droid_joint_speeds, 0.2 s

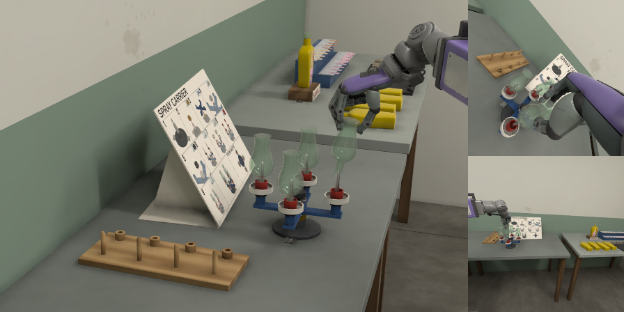R joints 58 94 11 43 -74 -75, 452 -389 257, 18 -5 -98, 97 19 17, 28, tips 15 23 122, 24 65 123, 6 67 123, -8 29 64, -17 31 56. Torso joints 701. Base. Camera 220 1140 720, 28 -90 -33, -95 -31 2

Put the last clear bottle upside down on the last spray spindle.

[-0.01, -0.16, -0.006, 0.03, 0.12, -0.10, 0.86, 0.000, 0.000, 0.000, 0.000, 0.000, 0.000, 0.000, 0.000, 0.000, 0.000, 0.000, 0.000, 0.000, 0.000, 0.000, 0.000, 0.000, 0.000, 0.00]
